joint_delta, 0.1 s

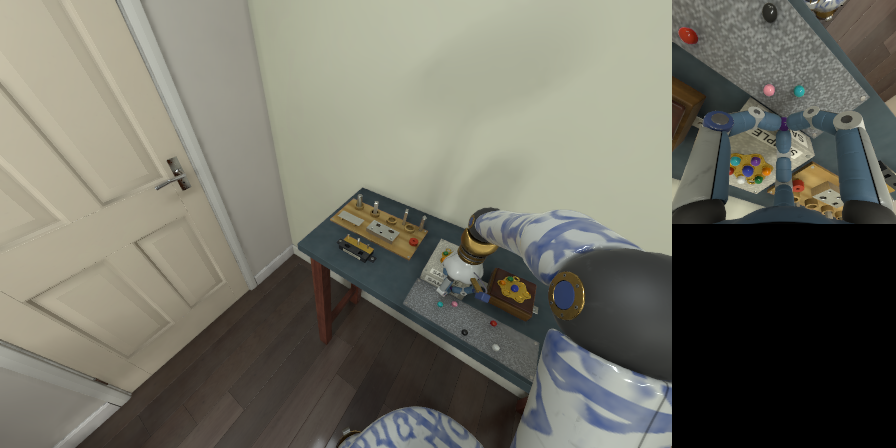R joints -24 26 -3 101 2 53 -81, 488 170 52, 0 1 -100, -19 98 1, 9, tips 0 -12 132, 11 6 133, -12 6 132. Torso joints 518. Base. Camera 5 202 647, 58 44 -69, 61 -79 0

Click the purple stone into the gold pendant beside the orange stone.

R533517476459512529530491t500508495i488493491m512494491 B500500500
